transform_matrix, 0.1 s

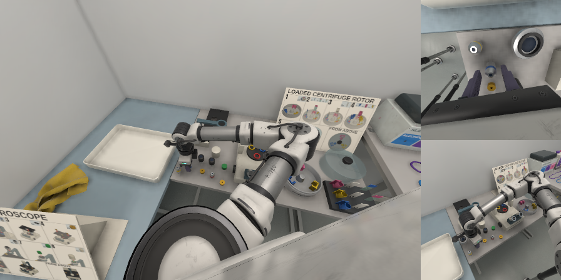R 617 -33 826, 0 1 -100, 93 -36 -1, 44. Base. Head -17 50. Camera 243 -23 1448, 61 -19 -77, -30 -95 0
matrix: 0.358 0.934 -0.004 0.617 0.934 -0.358 0.006 -0.033 0.004 -0.006 -1.000 0.826; gripper: 0.044
base: 0.000 0.000 0.000
head: -0.302 0.880

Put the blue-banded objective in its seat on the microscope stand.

matrix: 0.359 0.934 0.001 0.617 0.933 -0.359 0.006 -0.033 0.006 -0.001 -1.000 0.815
head: -0.300 0.880
